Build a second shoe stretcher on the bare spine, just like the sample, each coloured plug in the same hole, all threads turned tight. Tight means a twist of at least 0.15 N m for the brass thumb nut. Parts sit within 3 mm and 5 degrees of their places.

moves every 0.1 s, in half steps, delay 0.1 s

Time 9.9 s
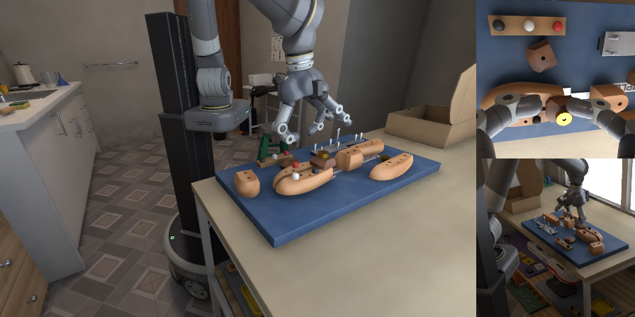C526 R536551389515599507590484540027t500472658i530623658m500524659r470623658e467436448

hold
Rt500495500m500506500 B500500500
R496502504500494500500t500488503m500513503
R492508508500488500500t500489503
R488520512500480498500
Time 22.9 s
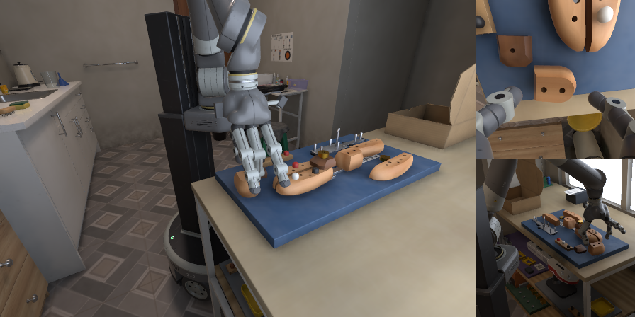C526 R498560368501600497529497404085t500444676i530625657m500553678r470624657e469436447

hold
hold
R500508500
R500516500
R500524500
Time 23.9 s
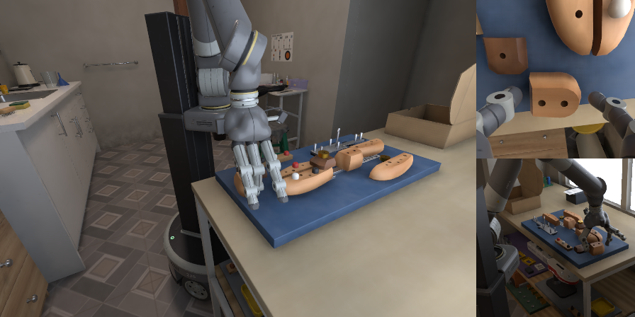C526 R498569368501600497529497404085t500444676i530625657m500553678r470624657e470439442

R500510500
hold
hold
hold
Rt500504500m500496500
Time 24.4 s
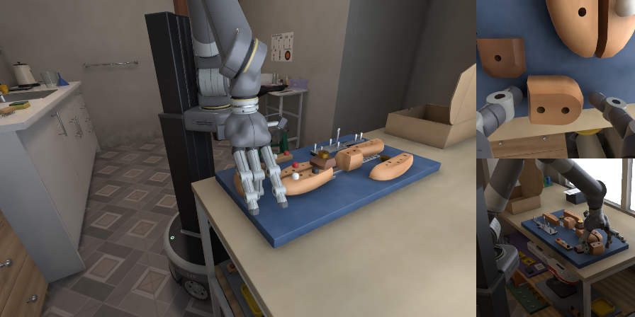C526 R498571368501600497529496404085t500444676i530625657m500553678r470624657e470439441

Rt500512493m500488492
Rt500512492m500488492
Rt500511490m500492493
Rt500505496m500498500
Rt500504501i500497502m500491500r500498502
Rt500508502i500493506m500482498r500495505
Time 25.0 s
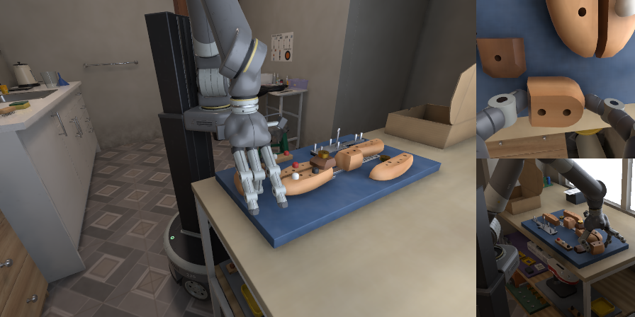C526 R498571368501600497529496404066t500456667i530625657m500545671r470624657e470439441

Rt500511501i500493506m500477495r500493506
Rt500513499i500492506m500480496r500492506
Rt500515496i500492506m500481494r500492506
Rt500515496i500492506r500492506
Ri500492505r500492505
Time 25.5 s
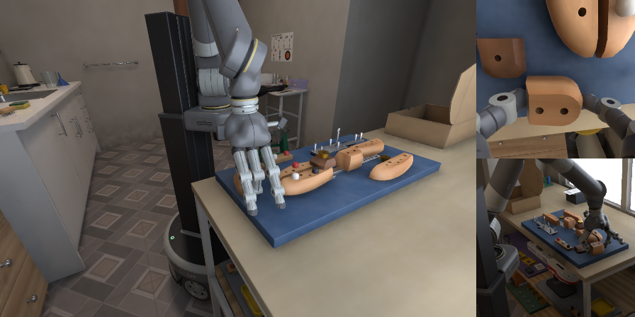C526 R498571368501600497529496404063t500455670i530612666m500542671r470613666e470439441

Ri500492505r500492505
R500498500t500513497i500492505r500492505
R500490500i500492505r500492505
R502478500i500492504r500492505
R510464506500494500500
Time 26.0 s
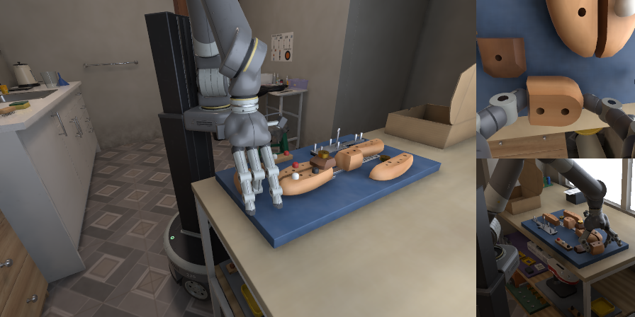C526 R498569368501600497529496404063t500455670i530600674m500542671r470601674e470438443

R522456516500488500500i500496502
R542452528500480500500i500497501r500499500
R558452540500472500500
R570458548502466500500
R576466552502462500500r500498501
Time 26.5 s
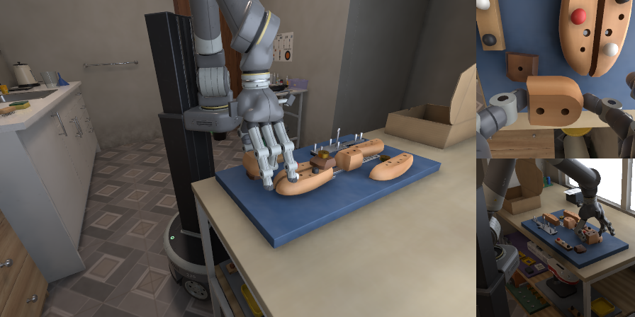C526 R511556377502600497550496413063t500455670i530595676m500542671r470598675e473433453

R578472552500462500500
R582476552500462500500
R582480554502462500500
R580484554502460500500
R580484554502460500500e510500504
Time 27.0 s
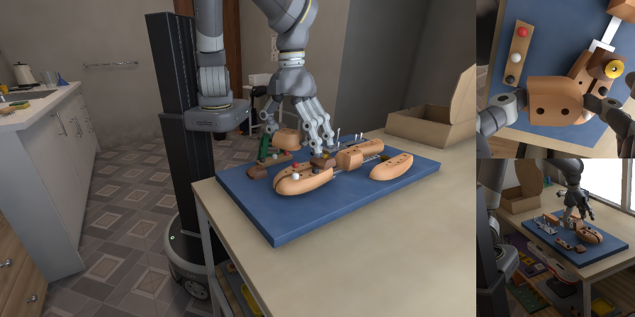C526 R533550392502600497579497438063t500455670i530595676m500542671r470596676e477431460

R580486554500462500500e510502498
R580490552500462500500
R582492554502460498500
R582494556502460498500
R580496554500460500500
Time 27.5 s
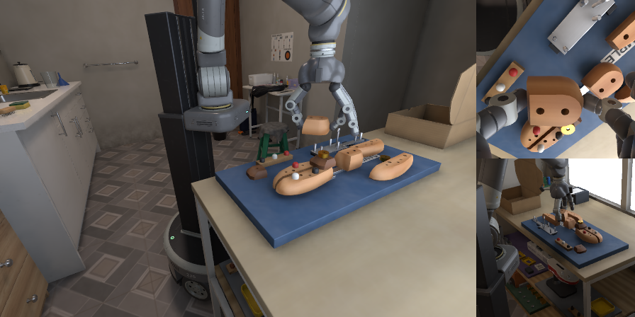C526 R553547406503600499595497469063t500455670i530595676m500542671r470596676e482432458

R582498554500460500500
R582502554500462498500
R580506554500462498500
R582508554500460500500
R582512554500460500500
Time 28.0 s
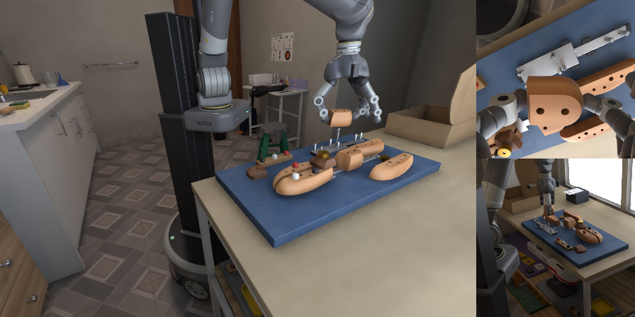C526 R576548421503600500600497507063t500455670i530595676m500542671r470596676e492437451

R580516554500462498500e546530466
R574524550500464498500
R566532546500466498500
R552538536500474498500
R534540522500484498500
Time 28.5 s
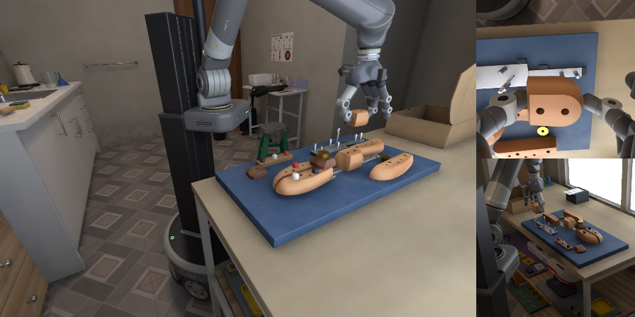C526 R598556436502600501590497543063t500455670i530595676m500542671r470596676e506446444

R514534510
R504522502500498498500
R498508500
R498502498
hold
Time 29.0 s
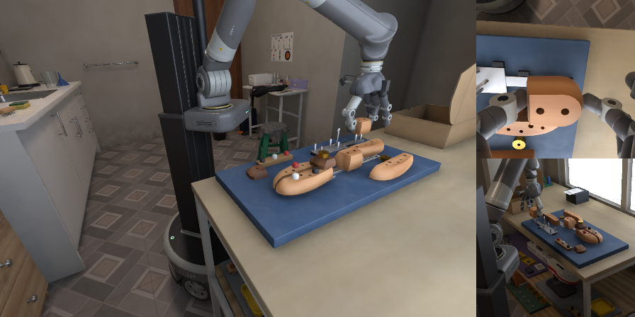C526 R600561437503600501589497546063t500455670i530595676m500542671r470596676e509448442

R500500500
hold
R500504500
R500508500
R500510500
R500510500
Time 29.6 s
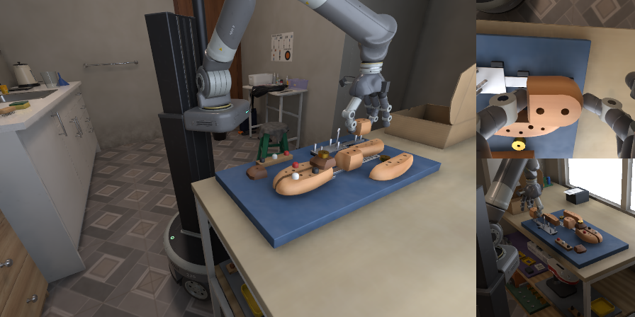C526 R600562437503600501589497546063t500455670i530595676m500542671r470596676e509449442

R500510500
R500510500
R500510500
R500510500
R500510500
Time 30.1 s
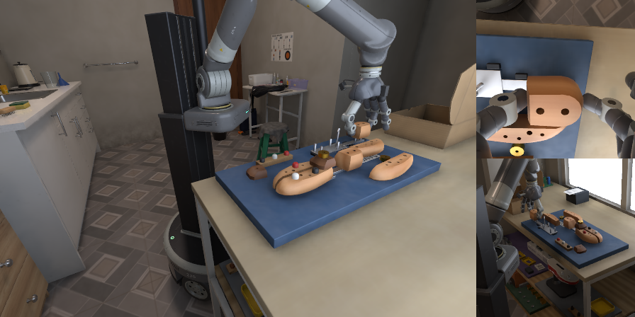C526 R600566437503600501589497546063t500455670i530595676m500542671r470596676e510450441

R500510500
R500510500
R500510500
R500510500
R500508500
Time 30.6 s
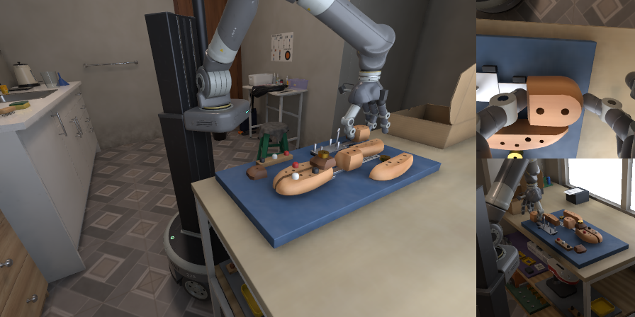C526 R600569437503600501589497546063t500455670i530595676m500542671r470596676e512451440

R500504500
R500502500
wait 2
Rt500507499m500490498
R500496500t500500501m500499500
R500488500t500498503m500501503
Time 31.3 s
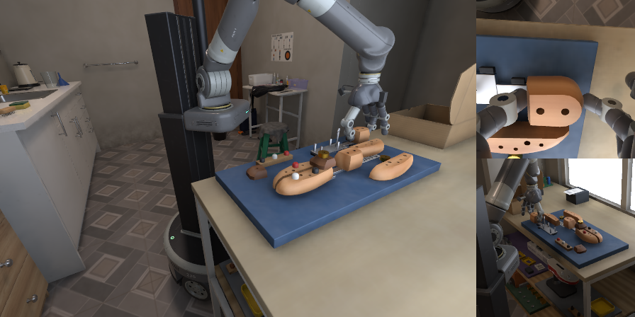C526 R600569437503600501589497546065t500454671i530595676m500543671r470596676e512451440

R500480500t500498504m500502505
R500474500t500497505m500503506
R500468500t500493503i500509496m500507504r500508496
R500466500t500493502i500519490m500507502r500517490
R498468500i500520488r500517490
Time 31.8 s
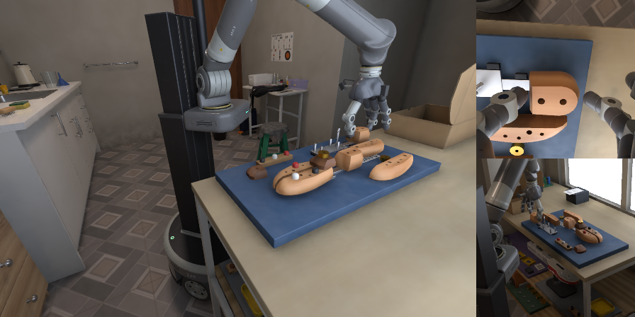C526 R600562437504600501589496546079t500448676i530603672m500550678r470603673e509448442

R498474500i500516489r500516489
R500478500t500499500i500512490r500514490
R502488500i500509493r500510492
Ri500506495r500507494
hold
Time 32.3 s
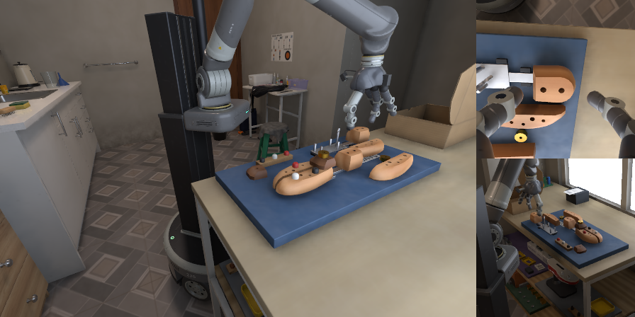C526 R600557437503600501589497546083t500445676i530624658m500552678r470623659e508447444

hold
R498490498t500496500m500505500
R498480494t500487500m500513500
R498478478500498500500t500482500m500521500e492500490
R498484458500496502500t500473500m500525500
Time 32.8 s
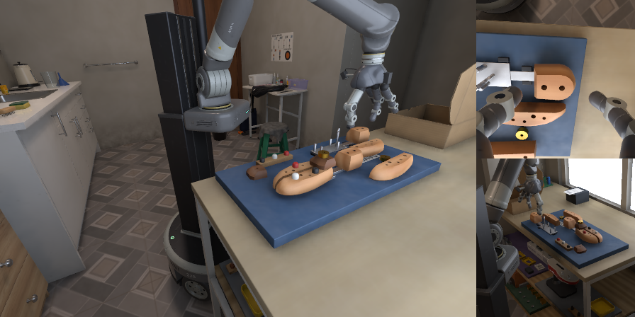C526 R599554435503600501589497546104t500436677i530624657m500564678r470625657e506446443

R496506438500494502500t500471499m500521501
R494526430500492500500t500482500m500518499
R496534438500492500500
R496532450t500497500
R498524468500498500500t500496499
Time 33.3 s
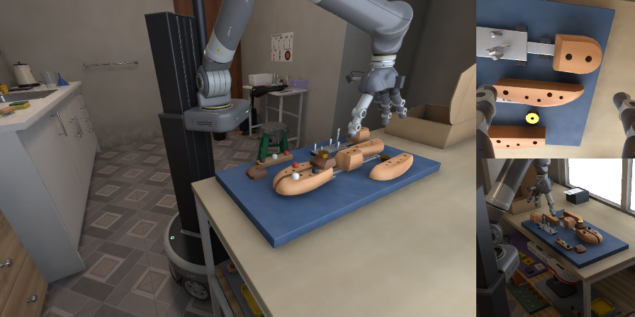C526 R599559419502600501586497551152t500411677i530624657m500590678r470625657e508452435

R498516482500498500500
R498508494
R500502500
hold
hold
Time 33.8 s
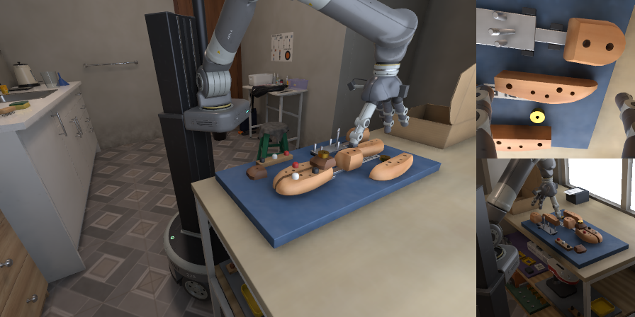C526 R598562416502600502585497552152t500407676i530624657m500590678r470625657e508453434

Rt500492496i500502498m500506498r500502498
Rt500491495m500509496
Rm500508496r500501499
Rt500495497m500507497
hold
Rt500498499
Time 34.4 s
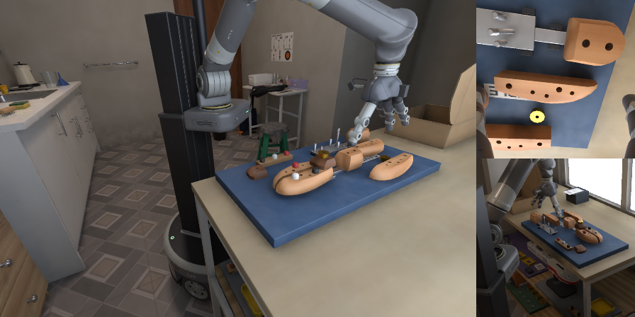C526 R598562417502600501585497552152t500397670i530626655m500602673r470626655e508453434

hold
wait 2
R500506500
R500514500
R500520500
R500522500
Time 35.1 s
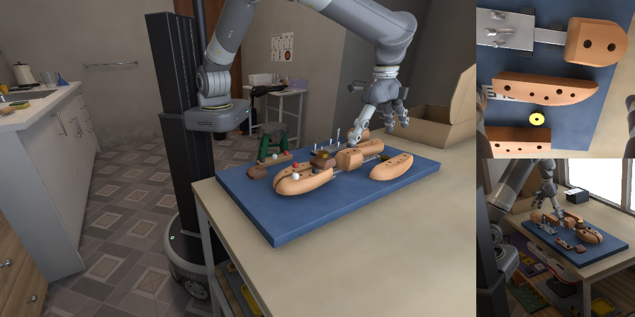C526 R598564416502600502585497552152t500397670i530626655m500602673r470626655e509454433

R500524500
R500526500
R500522500
R498514500
R500506500
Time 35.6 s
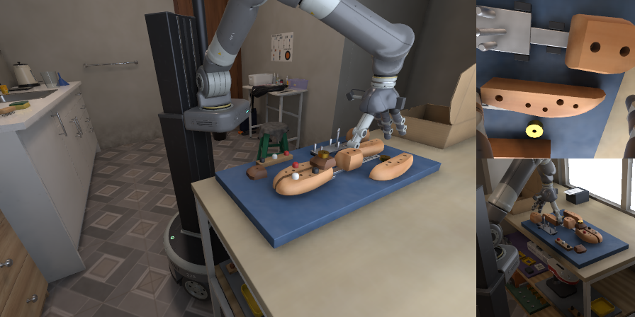C526 R598570417502600502585497552152t500396670i530626655m500602673r470626655e510456432

R500502500t500504502
Rt500507504
Rt500508505
Rt500507504
Rt500507503i500499502m500492503r500499501
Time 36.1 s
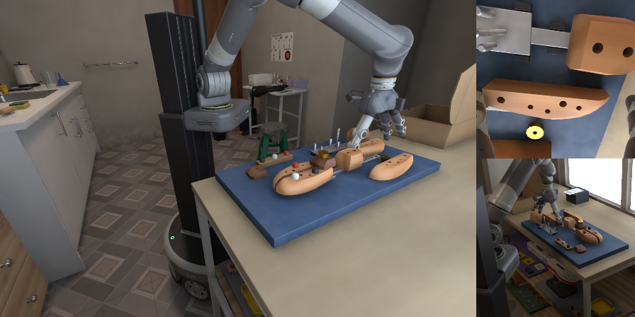C526 R598570416502600501585498552152t500401673i530626655m500602673r470626655e510456432

Rt500507503m500479505
Rt500507503i500498502m500486506r500498502
Rt500508504i500495504m500489505r500495504
Ri500493506m500495503r500493506
Rt500509503i500493505m500493502r500493506
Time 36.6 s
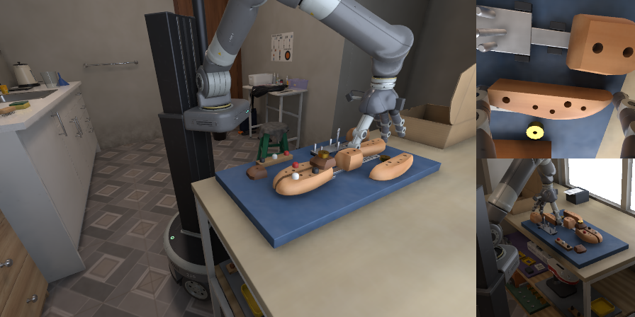C526 R598570416502600501585498552152t500407676i530620661m500586680r470620661e510456432

Ri500495504r500495504
Ri500496503r500496503
Ri500497503m500491502r500497503
Ri500496503m500489503r500496503
Rt500507502i500496503m500488503r500496503
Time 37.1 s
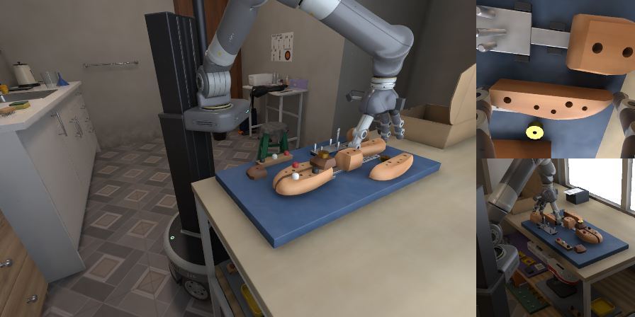C526 R598570417502600501585498552152t500410676i530615665m500586679r470616664e510456432

Ri500495503m500487504r500500499
Rt500509503i500495503m500486504r500505497
Ri500495503m500484504r500506496
Rt500510503i500496503m500483504r500503497
Rt500511504i500496503m500481505r500499500
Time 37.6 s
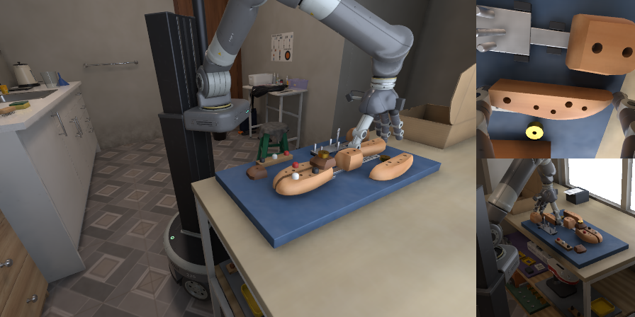C526 R598570417502600501585497552150t500411676i530608669m500585679r470614666e510456432

R500494500i500496503m500480505r500497502
R500484500t500512504i500496502m500478505r500493505
R500468500500502500500m500476505r500492505
R498452500500504500500t500513504i500497501m500475505r500494504e486486510
R490442500500520500500t500514504i500496502m500473505r500496502e478476518
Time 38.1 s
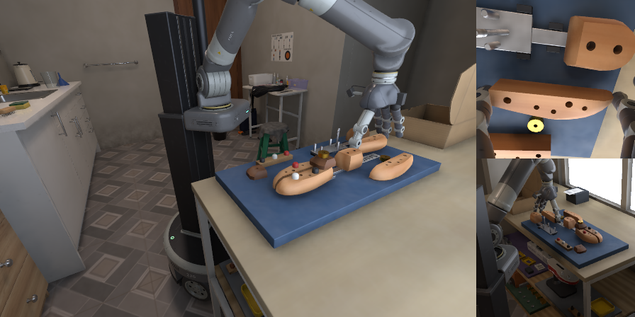C526 R598562417503600501587497549149t500412676i530602673m500585679r470605671e508454433

R480436502500546500500t500514505i500495503m500472506r500495502e474462532
R470438506500566500500e472456542
R462448506500580502500i500496502m500472505r500495503e472458546
R460460504500586502500t500515505i500497501r500494503
R460468504500590500500
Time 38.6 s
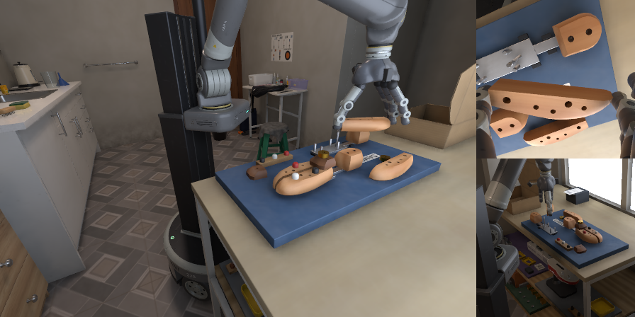C526 R589548418503600499598497480149t500412676i530596676m500584680r470597675e500443445

R458474506500592500500
R458478506502592500500
R458482506502594500500
R458486506500594502500
R458490506500594502500
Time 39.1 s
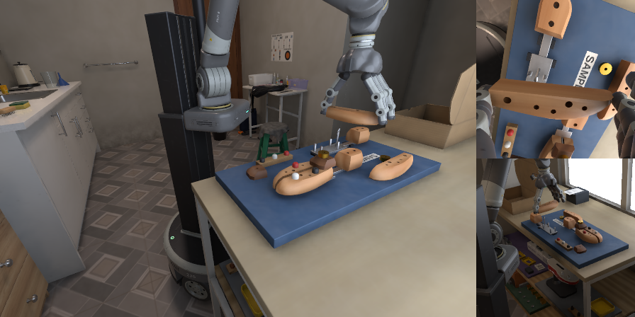C526 R578543419502600497551497414149t500412677i530595676m500585679r470595676e494435458

R458494506500594502500
R456498506500594500500e480488524
R458502506500594500500e480490522
R456510504500594500500
R458518506500594502500
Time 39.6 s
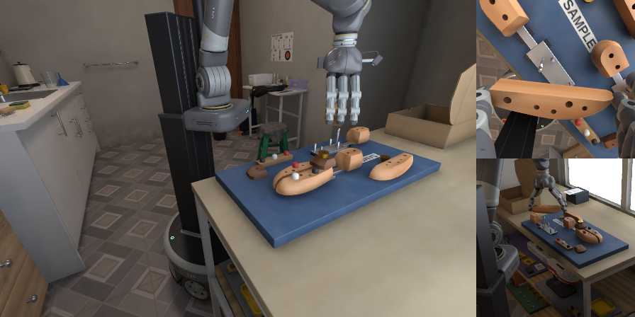C526 R566543420499600497462497408149t500412677i530595676m500585679r470595676e489431466

R462528506502586500500
R466542504500576500500
R476550502500556502500
R488556502500528500500
R496548500500510500500
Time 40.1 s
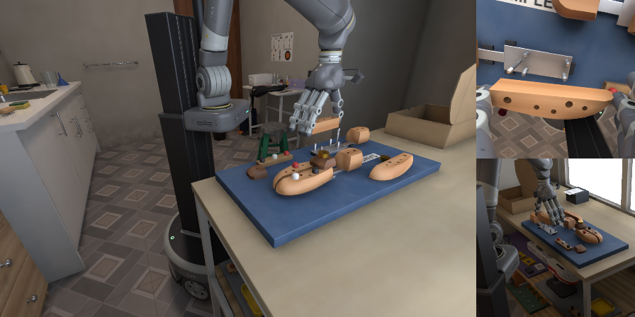C526 R558556421498600499416497447149t500412677i530595676m500585679r470595676e490432466

R498530500
R500514502t500513504i500499500r500499500
R500506500
R500500500
Rm500470505
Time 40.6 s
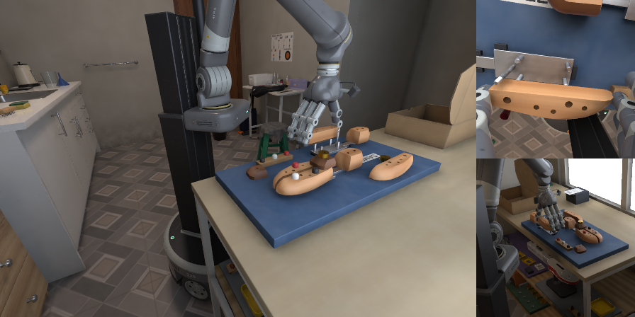C526 R558560421497600499415497448149t500412677i530594676m500584679r470594676e492433464

hold
R500500498
R502504496m500472506
R502506494
R502504496
